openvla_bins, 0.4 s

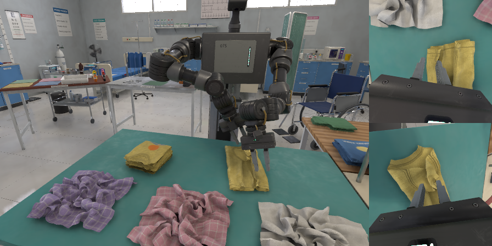R 256 77 925, 46 85 26, 85 -33 -41, 29. L 279 160 739, 18 98 5, -86 13 49, 28. Base. Camera 1277, 0 -93 -37

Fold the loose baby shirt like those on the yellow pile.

125 121 125 143 141 147 68 138 118 127 137 142 147 71 128 128 128
